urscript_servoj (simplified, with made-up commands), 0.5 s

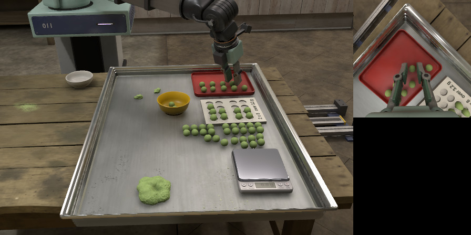R joints -48 85 99 98 21 -84 -89, 428 546 34, -25 25 -93, 71 71 0, 22. Torso joints 253. Camera 1375 340 494, -85 3 -53, 4 100 -2
servoj([-0.8426, 1.4846, 0.099, 0.098, 0.3662, -1.4675, -1.5474])
rq_move(196)
set_torso([0.253])

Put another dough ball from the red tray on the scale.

servoj([-0.8408, 1.4770, 0.100, 0.099, 0.3718, -1.4674, -1.5498])
rq_move(215)
